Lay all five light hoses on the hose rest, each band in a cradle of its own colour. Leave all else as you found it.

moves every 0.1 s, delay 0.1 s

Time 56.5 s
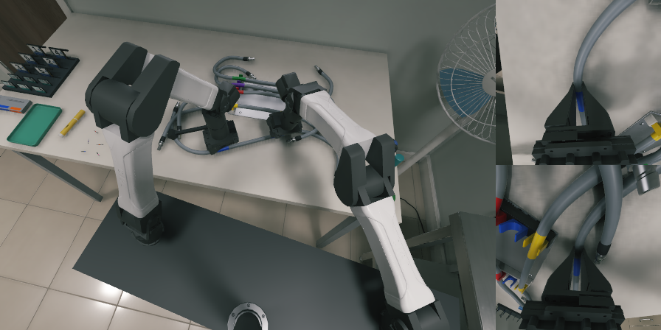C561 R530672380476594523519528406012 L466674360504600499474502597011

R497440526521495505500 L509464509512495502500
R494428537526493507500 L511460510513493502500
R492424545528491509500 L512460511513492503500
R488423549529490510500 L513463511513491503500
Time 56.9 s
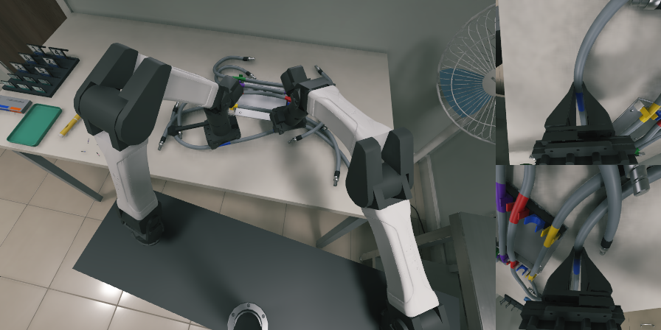C561 R531660381474591533520538410012 L469666362503600509473492596011

R485421550530488510500 L514464512513490504500
R482418549530487511500 L515463515514490504500
R481416546530488511500 L515461520514491504500
R482415542529490511500 L512456529514494504500
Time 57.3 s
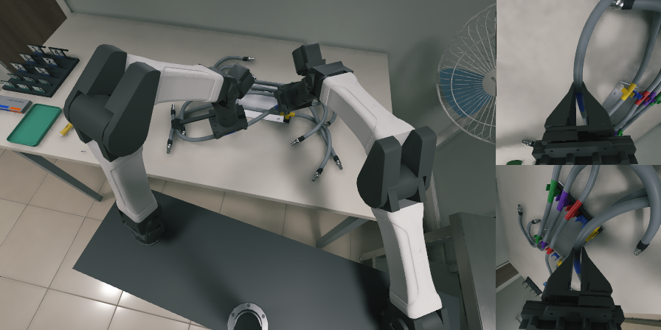C561 R531641393466579551521559422012 L473656366499598521468480593011

R484416536527494510500 L510450537515498504500
R487425525522500508500 L508447545515505505500
R489439512516505506500 L507447550515511505500
R493458499509511504500 L506448554514517506500
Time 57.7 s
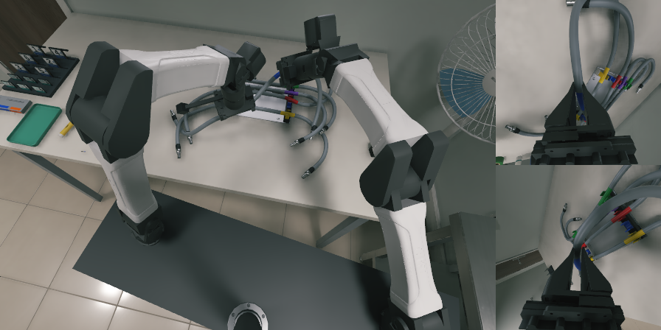C561 R529618404459561568518578441012 L477642375495594534465467587011

R496469490506516504500 L506450558514522505500
R499474488506520504500 L507453559514526505500
R502476487507523504500 L508455560514529504500
R503477489507525503500 L510455560514531502500
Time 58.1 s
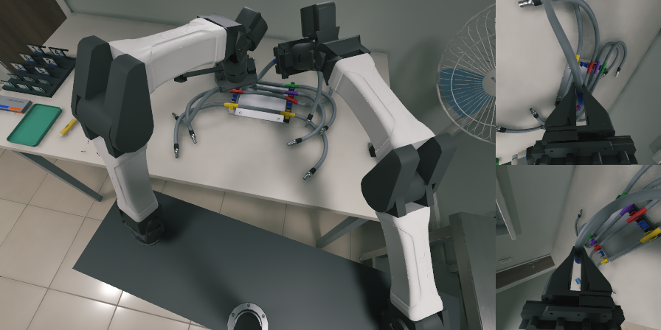C561 R528609403467556576510582444012 L478627390497589546478455586011

R503477489508525503500 L513455560514532500500
R503476488508526503500 L516453560514533498500
R502476485508525503500 L520452561515533497500
R502477484509525503500 L522451561515533496500
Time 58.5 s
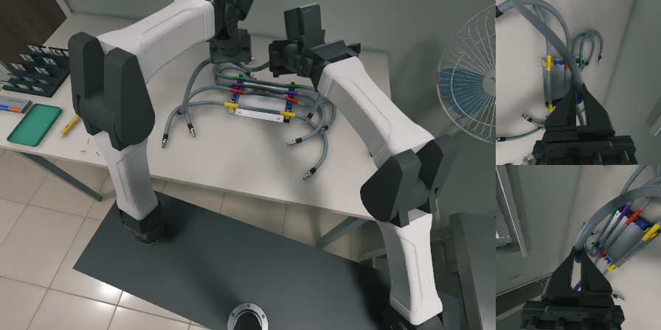C561 R529605399485552584498585447012 L476615405505584555500445584011

R503479483508525502500 L524453561514533495500
R506488484506523502500 L524460562514532494500
R508501487503521503500 L523474557511530494500
R513528495497514504500 L519507538502523497500
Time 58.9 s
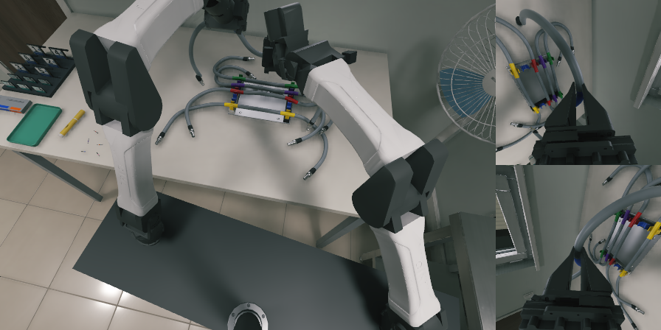C561 R529599394504546589486588455012 L478600424521574564517433572011

R515549502492506505500 L514536517494514500500
R516560508489498507500 L508560495485506504500
R512563512488492508500 L501572483480499506500
R509559517490489510500 L495572478479494507500
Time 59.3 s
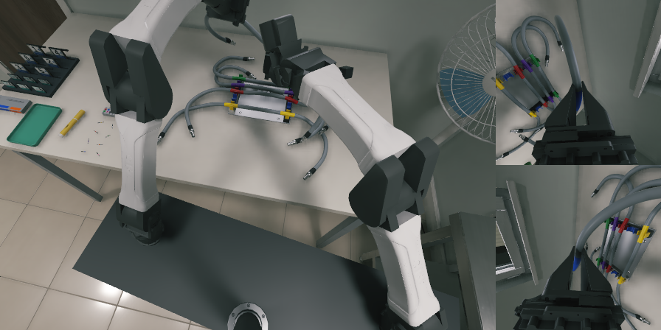C561 R534610393514552584479585451012 L482605433531574559527433569011

R505556519490487510500 L491572477479491507500
R503558519490486509500 L489574475478489507500
R501559517489485508500 L489575474478489507500
R499562515488485507500 L489575474477488507500
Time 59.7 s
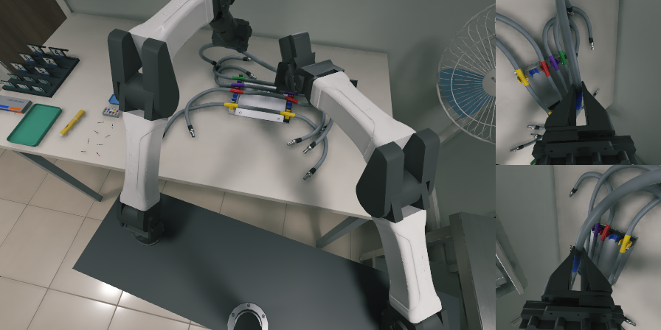C561 R540628397504562578476577440012 L481627427524587543528451583011

R498562514488485507500 L490573475477489507500
R496557511489487506500 L491567478479490506500
R495551506490489505500 L493558482482492505500
R494541501491492503500 L495544486486494504500
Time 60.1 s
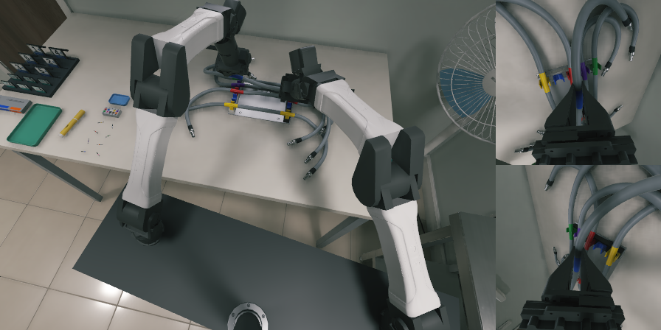C561 R542646402492570571479568430012 L479649421515596524523473594011

R495531498 L497531491
R496520498 L498518494495497501500
R497511498497497501500 L499509497
hold
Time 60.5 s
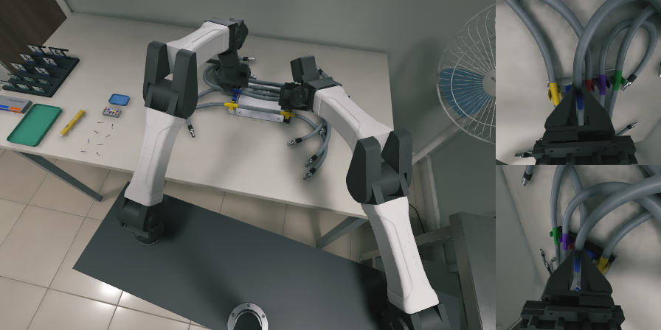C561 R541656402487575565481562424012 L477661417511599513520485597011

hold
R496506498 L498499494498499500500
R496510497498498500500 L496496489497499501500
R496513497497498500500 L496499488
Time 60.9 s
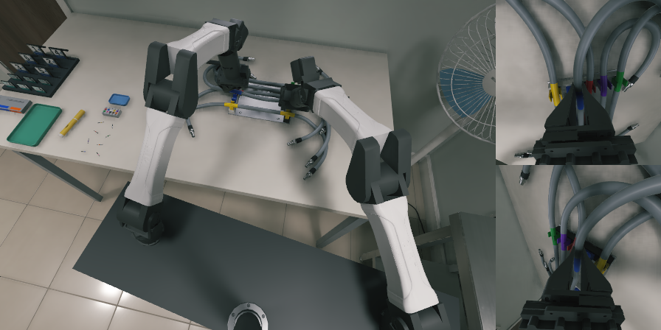C561 R541657402486575565481562424012 L477661417510599513519485597011

R496513498 L497502491497499501500
R496514499497499500500 L498510495497499501500
R496515498 L499516497497499501500
R496518498497499500500 L499521497496499501500
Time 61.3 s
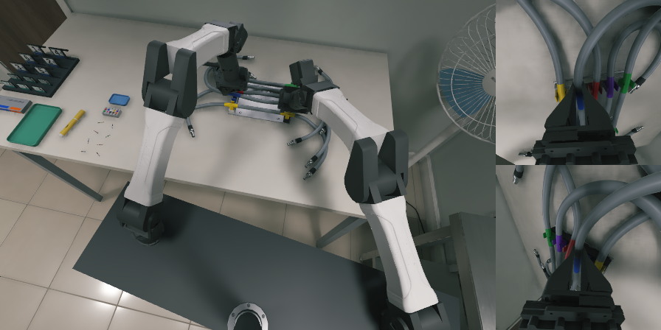C561 R540660402486576563481561423012 L476662414509599510519488597011

R497520497496500500500 L499521498
R497517497 L500515499
L500509499498499500500
R498507497498500501500
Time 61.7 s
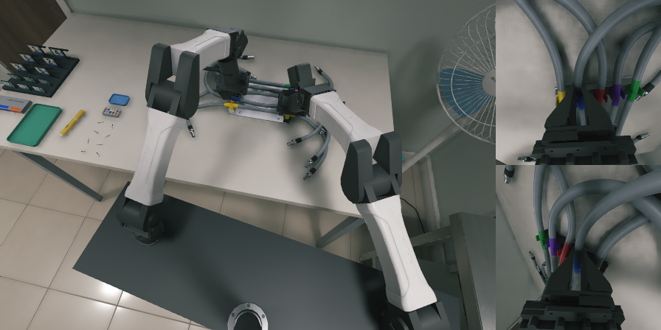C561 R540664402486577562482560422012 L476667414508599507519491598011

hold
hold
R498506497498500501512 L501504497499499500526
hold
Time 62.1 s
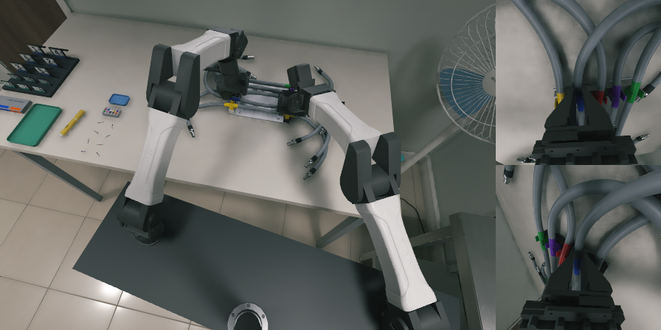C561 R540665402487577562482560422012 L476668415508599507519491598011

hold
L500503498
R499504497498500501507
R499500496 L500498498
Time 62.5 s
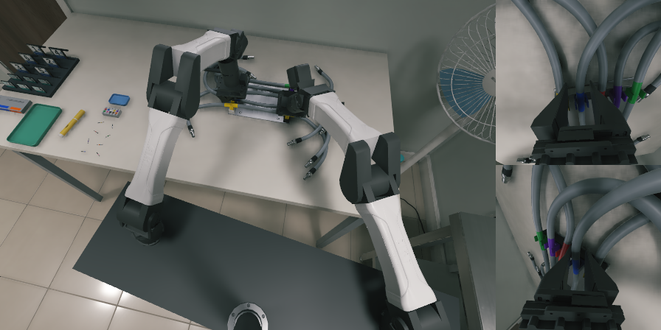C561 R540665402486577562482559422024 L476668414508599507519492598037

R500496492 L500491498
R498482489 L503479497
R495464486497499501509 L506464495499499500506
R497452484 L503453494499499499500
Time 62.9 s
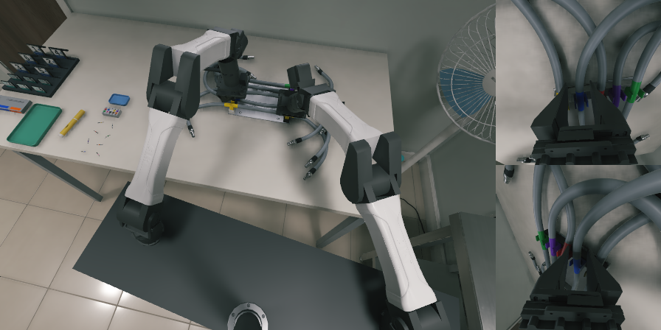C561 R540663402486577562482560422031 L476667415508599507519491598037

R502450481497500500508 L496447493500500497507
R515453481497500499500 L482449494500500496500
R527460482496500498505 L469456494498501496504
R534469484 L461462500499502495500
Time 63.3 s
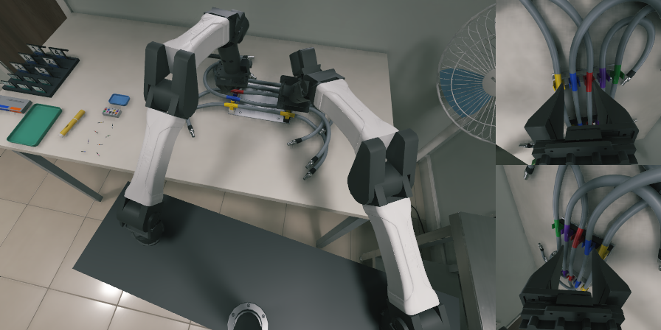C561 R540648399486576563482560422048 L476653415510599511518488598050

R537477489497499497500 L459471502500504496500
R532486491 L465479502500505496500
R525491494 L472486502
R517494496 L483491502
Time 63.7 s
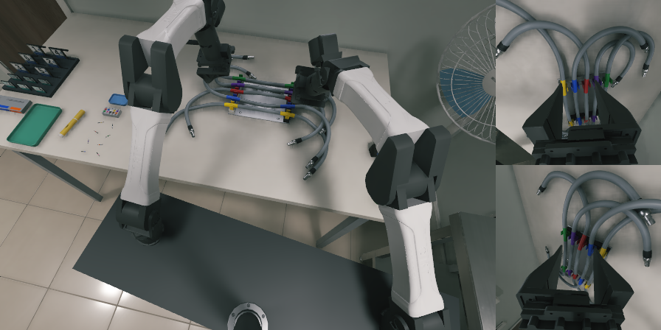C561 R551639396488578562481559422053 L464643417514598512517486598054

R509496498499498499503
hold
L501498498
hold
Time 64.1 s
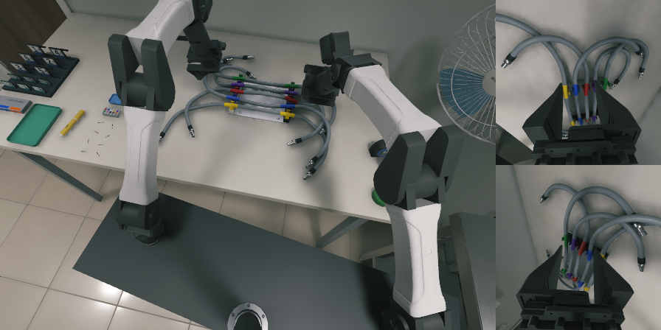C561 R555638395489578561482559421053 L459641417515598511519486597054

hold
hold
hold
hold
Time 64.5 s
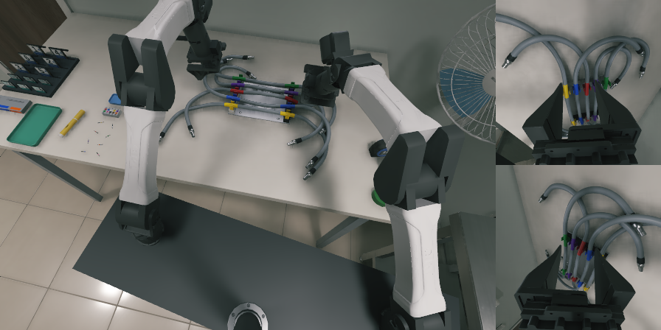C561 R555638395489579561482558421056 L459641417515598511519486597054

hold
hold
hold
hold
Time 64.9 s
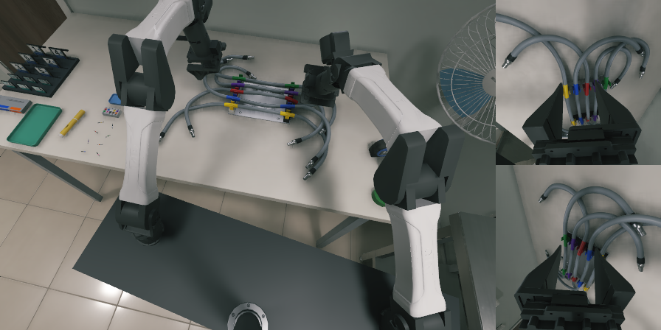C561 R555638395489579561482558421056 L459641417515598511519486597054

hold
hold
hold
hold
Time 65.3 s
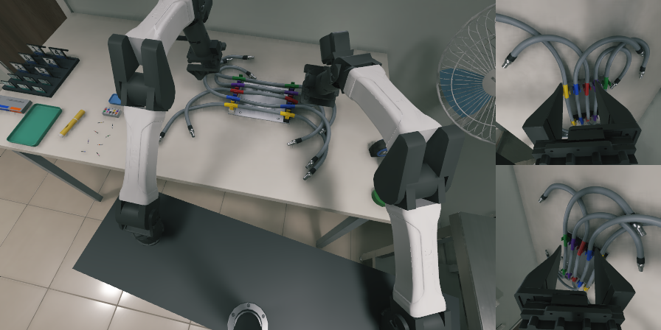C561 R555638395489579561482558421056 L459641417515598511519486597054

done
